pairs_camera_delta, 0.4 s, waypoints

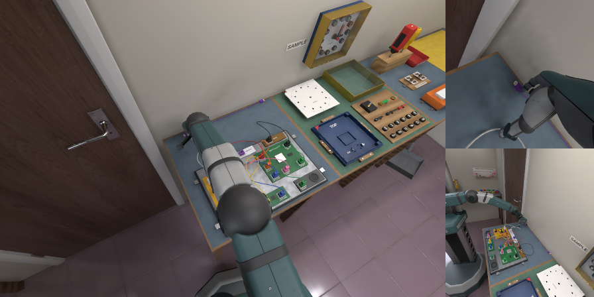R -117 -39 893, 16 51 84, -53 -68 51, 59, tips 15 -3 124, 15 99 124, 6 44 74. Base. Head 77 58. Camera 743, 0 -52 -85

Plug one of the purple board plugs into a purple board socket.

position x=+15 y=+25 z=-16 rotation rx=-0.4 ry=+0.3 rz=-0.1 grip=-9 thumb thumb_x=+0 thumb_y=+7 thumb_z=-1 index index_x=+1 index_y=-11 index_z=-2 middle middle_x=+0 middle_y=+0 middle_z=+0 | base forward=+0 left=+0 turn_left=+0.0 | head pan=-0.1 tilt=+0.0
